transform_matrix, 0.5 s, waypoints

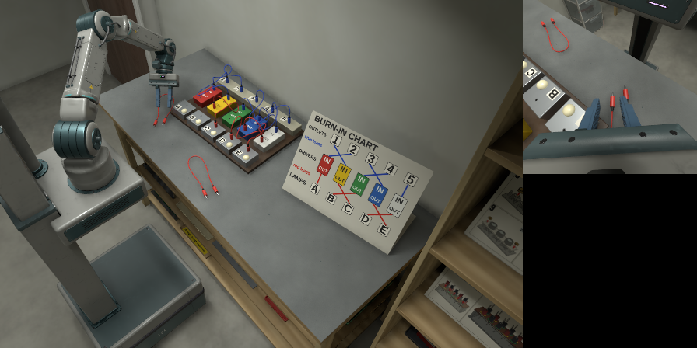R 459 209 73, -50 -48 -72, -69 72 0, 34. Base. Camera -138 -1042 1164, 44 49 -75, 74 -67 -1
matrix: -0.518 -0.695 -0.499 0.459 -0.500 0.719 -0.482 0.209 0.694 -0.001 -0.720 0.073; gripper: 0.034
base: 0.000 0.000 0.000

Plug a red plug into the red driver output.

matrix: -0.424 -0.754 -0.502 0.457 -0.484 0.657 -0.578 0.211 0.766 -0.002 -0.643 0.052
base: 0.000 0.000 -0.001
